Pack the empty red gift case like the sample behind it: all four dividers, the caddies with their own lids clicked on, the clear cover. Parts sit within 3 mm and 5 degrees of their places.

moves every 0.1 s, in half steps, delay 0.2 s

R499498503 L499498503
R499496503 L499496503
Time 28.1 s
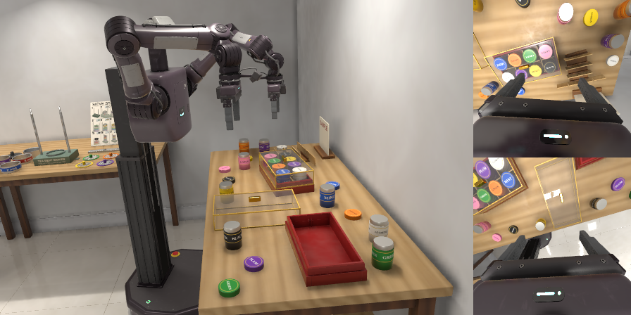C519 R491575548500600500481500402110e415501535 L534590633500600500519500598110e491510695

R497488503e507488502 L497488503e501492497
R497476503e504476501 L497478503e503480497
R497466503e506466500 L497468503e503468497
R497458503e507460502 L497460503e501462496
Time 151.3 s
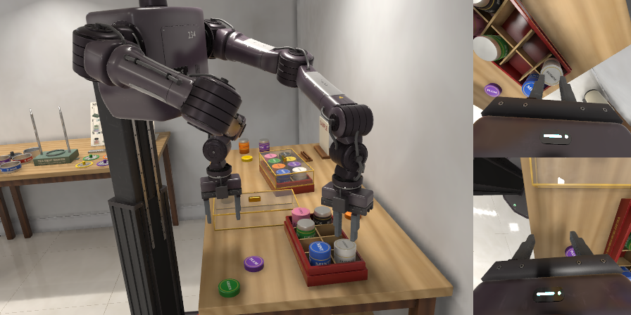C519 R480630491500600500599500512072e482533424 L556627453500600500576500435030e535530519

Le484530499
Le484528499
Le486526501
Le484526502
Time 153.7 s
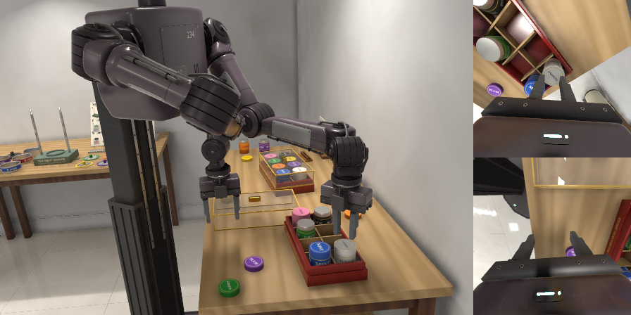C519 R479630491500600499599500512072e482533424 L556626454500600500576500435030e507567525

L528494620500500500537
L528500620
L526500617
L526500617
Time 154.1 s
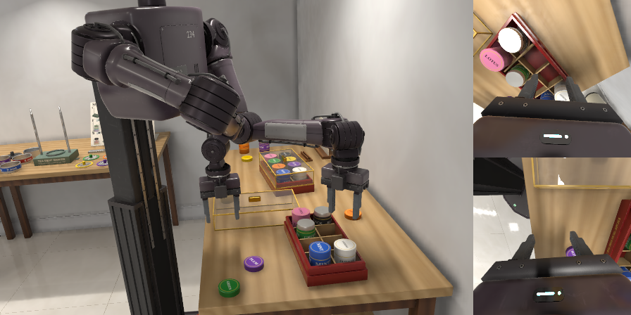C519 R479630492500600499599500512072e482533424 L561623477500600499576500435064e498574533

L526500617
L526498617
L526498617
L526498617502500499500
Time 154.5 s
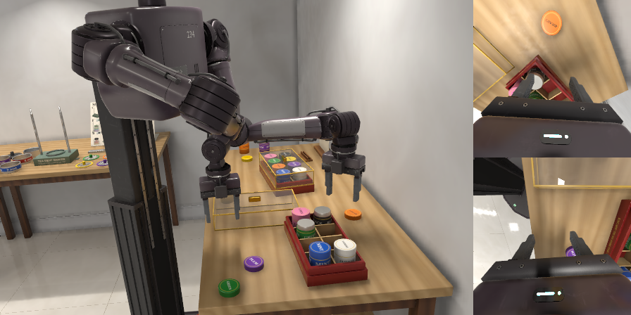C519 R479630491500600499599500512072e482533424 L568623503499600499576500435072e492578538

L526500617
L526498617
L526498617
L523498617
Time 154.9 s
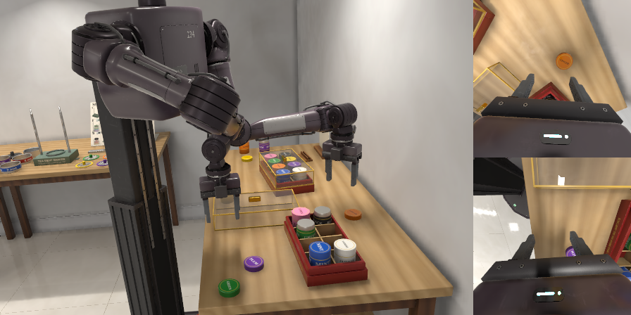C519 R479630492500600499599500512072e482533424 L574623529500600499576500435072e492578541

L519498618
L510498619
L503496619
L493498619
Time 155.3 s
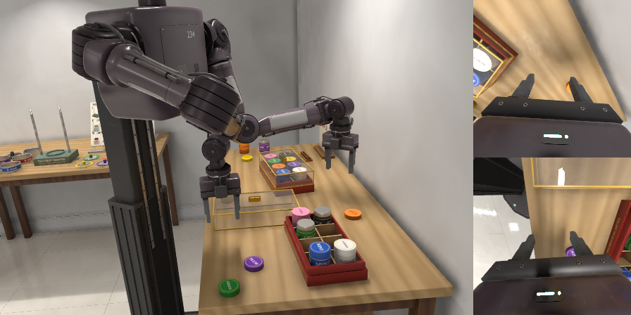C519 R479630492500600499599500512072e482533424 L579624556500600499576500435072e498578546

L485498619
L476498616
L467496615
L458496612
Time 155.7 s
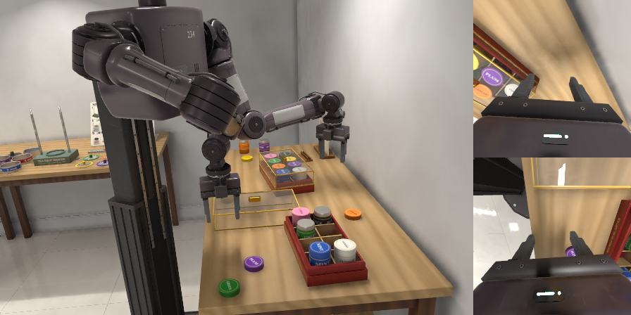C519 R479630492500600499599500512072e482533424 L579624582500600499576500435072e503577553

L451498610
L447498608
L444498607
L442498607
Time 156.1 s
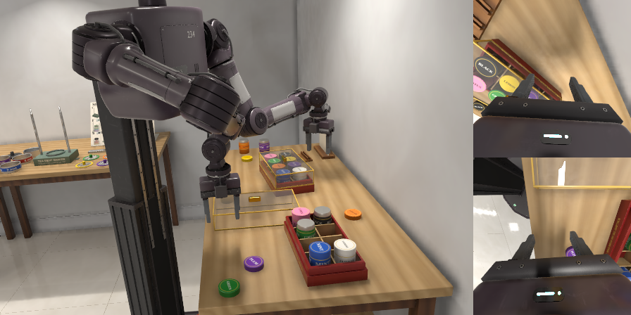C519 R479630492500600499599500512072e482533424 L571624608500600499576500435072e505577561

L443498606
L443496606
L443496606
L442498607
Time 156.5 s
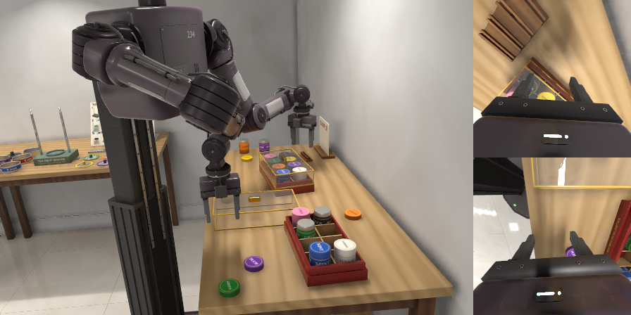C519 R479630492500600499599500512072e482533424 L558624632500600499576500435072e505576572

L443498608
L444496607
L443496606
L442498607
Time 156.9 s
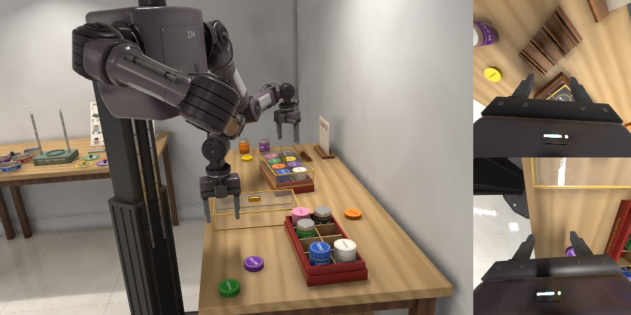C519 R479630492500600499599500512072e482533424 L546624656500600499576500435072e500572590

L443498606
L443500606
L447506598
L462526570502502499500e500432552
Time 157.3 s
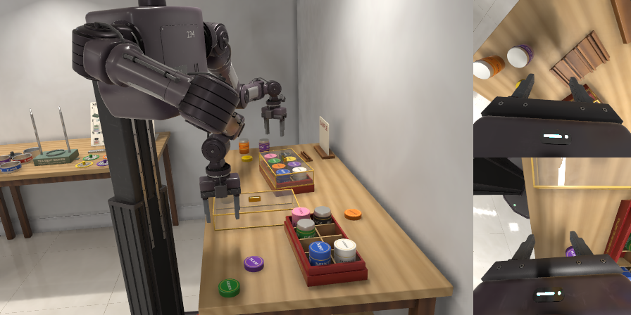C519 R479630492500600499599500512072e482533423 L534624679500600499576500435072e492561610

L477540539
L486528515
L494508502
L496500498
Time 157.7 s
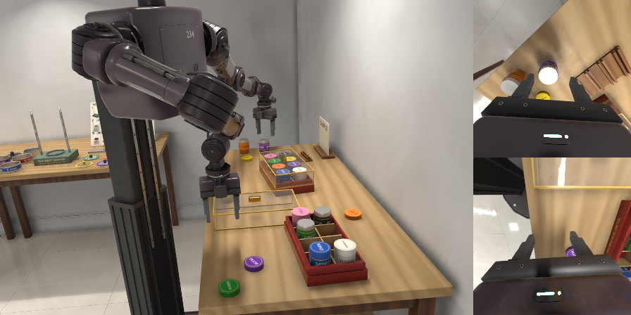C519 R479630492500600499599500512072e482533423 L526629696500600499576499435072e491545622

hold
hold
hold
hold
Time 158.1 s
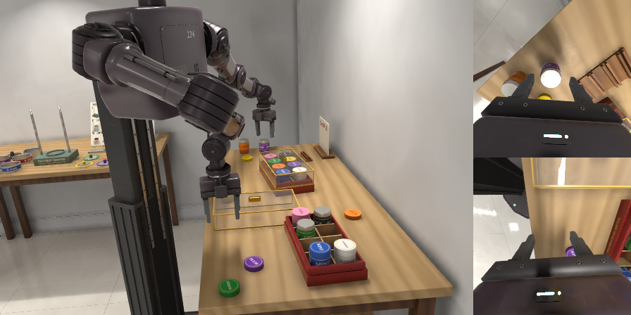C519 R479630491500600499599500512072e482533423 L526631696500600499576500435072e491545623

L498496494
L499496491
hold
hold
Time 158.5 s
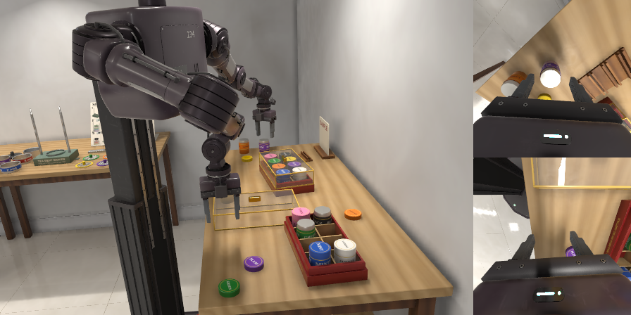C519 R479630492500600499599500512072e482533423 L526631696500600500576500434072e491545622

hold
L489516495500498500500
L483536493
L485542493
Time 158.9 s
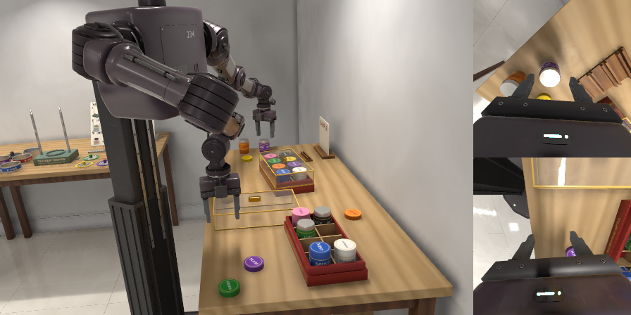C519 R479630492500600499599500512072e482533423 L526631696500600500576500435072e491546622

L493534497500500500460e525476507
L496518498500500500460e520478508
L498504497502500499460e510490503
hold
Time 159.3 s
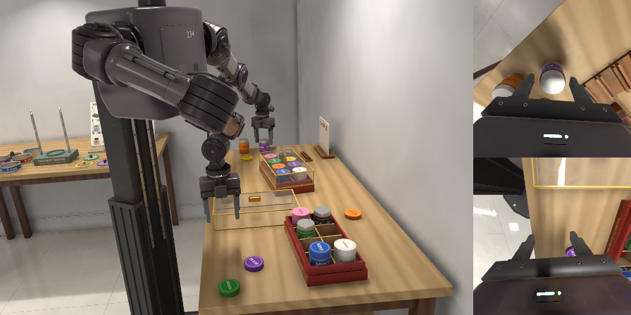C519 R479630492500600499599500512072e482533423 L524640695500600499576499435072e493543623

L495496494500500500500
L496496495500500500460
L498496497500500500490
L498496497500500500490
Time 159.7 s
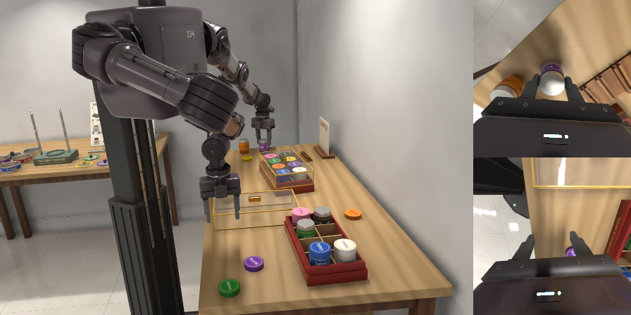C519 R479630492500600499599500512072e482532423 L524640695500600500576500435051e494542623

R496498495 L496490495500500500490
R488496469 L498460494e479516498
R477496438 L500424490e463530493
R471494415 L504404468499500498500e464540484
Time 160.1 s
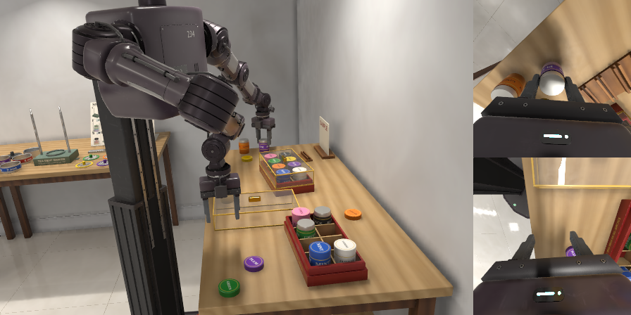C519 R479630491500600499599500512072e481532423 L524639695500600499576500435051e494542623

R466492406 L508398447e486546473
R471494415 L511422440e513546463
R477496430 L514452438498500501500
R481496440 L520470439498500501500e560538446
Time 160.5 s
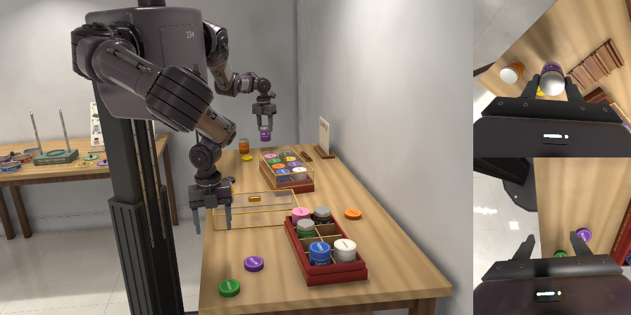C519 R472629472500600499599500512072e471527408 L526619688501600500576500435051e487552619

R479494436e421486449 L520478436e583546420
R473492426e387498443 L519486417e587550395
R468494415e371494448 L520490401e565552381
R463494405e360486461 L525492388e532552378
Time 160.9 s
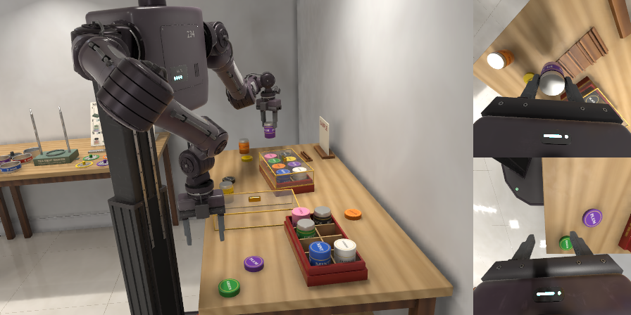C519 R468628458500600499599500512072e456522395 L531614674500600500576500435051e499561606

R463494398e358476475 L530496382e510546377
R467494410 L535498381e494538383
R475494432 L535500381e484528393
R486496461e450492502 L536502383e480518401
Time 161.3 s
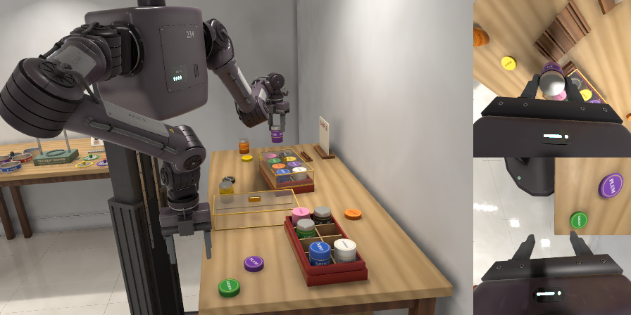C519 R461626437500600500599500512072e425519386 L537613649500600500576500435051e508572579

R494498485 L536500383e476512409
L535500381
L533500382
L528500398e461506447
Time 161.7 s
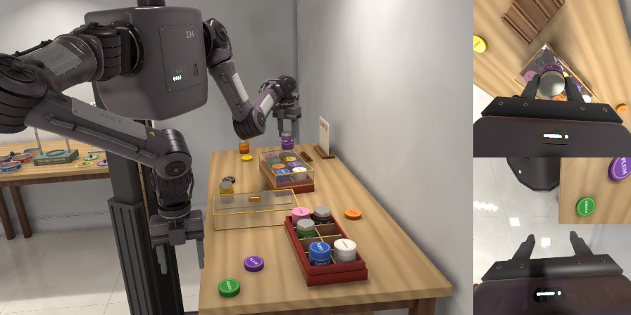C519 R459626430500600500599500512072e412516387 L545613623500600500576500435051e504577556

L521500420e459506468
L510500453
hold
hold
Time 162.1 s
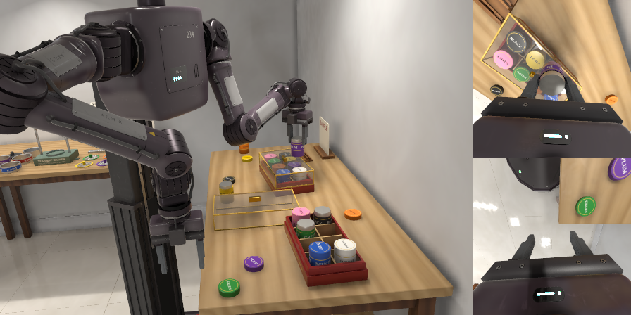C519 R459626429500600500599500512072e412516387 L551613602500600500576500435051e495578544

hold
hold
hold
hold
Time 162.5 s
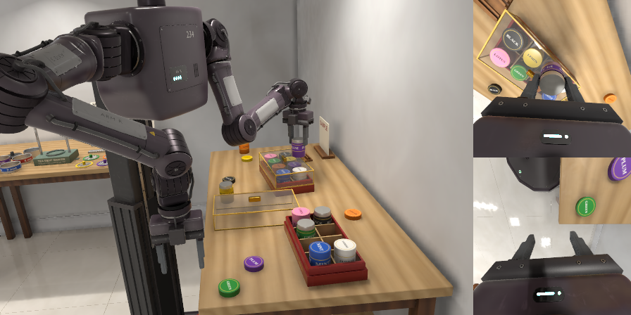C519 R459626430500600500599500512072e412516387 L552613601500600500576500435051e495578543

L499500506
hold
L498500504
hold
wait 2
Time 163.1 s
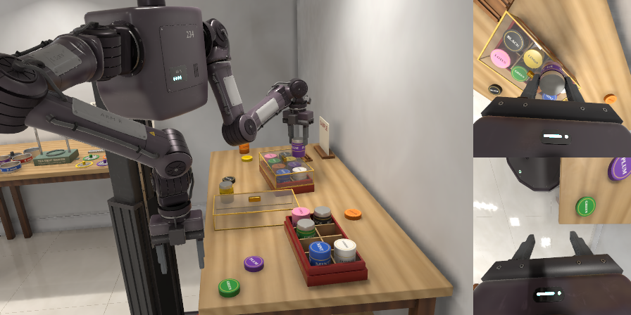C519 R459626430500600500599500512072e412516387 L552613602500600500576500435051e495578543

Le481508511
Le462514520
Le460512524
Le463510524
R498500501 Le464510526
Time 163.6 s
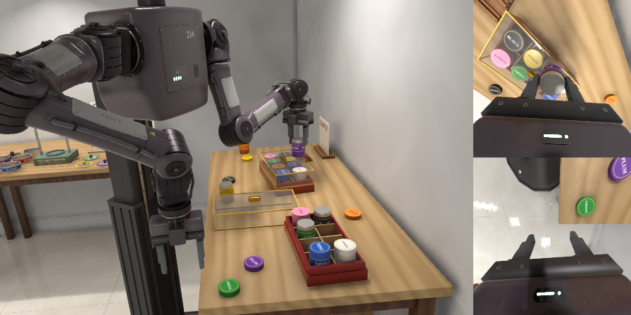C519 R459626430500600500599500512072e412516387 L552613602500600500576500435051e491580545

Le467508526
Le470506530
Le472504530
Le474502532
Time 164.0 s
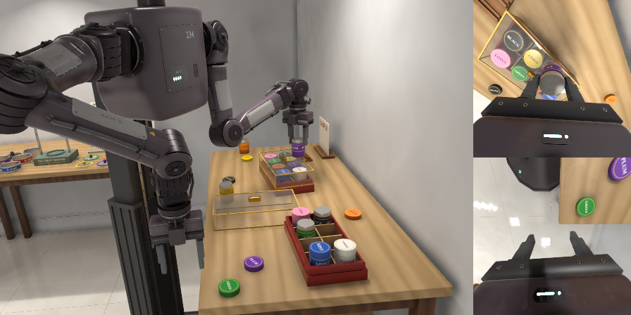C519 R459626430500600500599500512072e412516387 L552613602500600500576500435051e483582551

L499498488
L498498457
L501498423
L500496398
